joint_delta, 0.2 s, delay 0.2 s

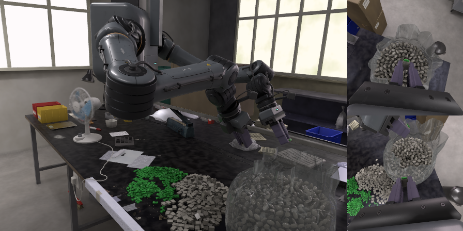R joints 44 64 -52 129 -62 -26 -84, 447 -194 405, 43 36 -83, 64 -77 0, 16. L joints 61 5 -63 76 -65 -49 -81, 597 -94 389, 48 -27 -83, -52 -86 -2, 16. Torso joints 628. Base. Camera 340 -1063 697, -14 96 -24, 99 15 3

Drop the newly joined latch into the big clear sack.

R500500500500500500500484 L491455425359675576370484
